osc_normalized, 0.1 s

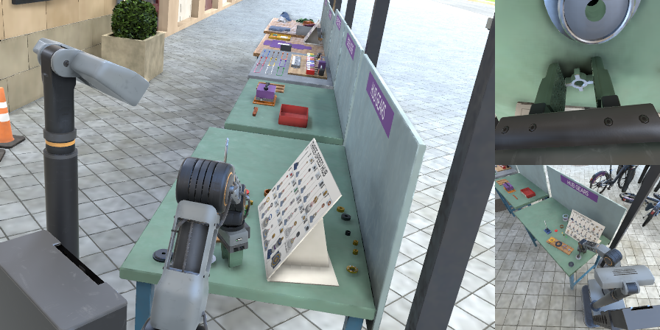R 457 234 864, 11 -4 -99, 35 94 0, 33. Base. Camera -426 -557 1617, 70 61 -37, 69 -72 11

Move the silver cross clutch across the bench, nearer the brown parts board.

[0.000, 0.000, 0.000, 0.000, 0.000, 0.000, 0.02, 0.000, 0.000, 0.000]
